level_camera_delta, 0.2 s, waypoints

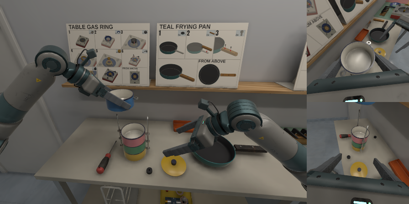R 83 380 378, -62 70 34, 48 0 87, 128. L -139 253 486, 57 71 41, 58 0 -82, 115. Base. Head 5 28. Camera 562, 0 47 88, 100 0 0

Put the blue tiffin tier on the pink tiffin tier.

R500500500 L542516492500498499490 B500500500
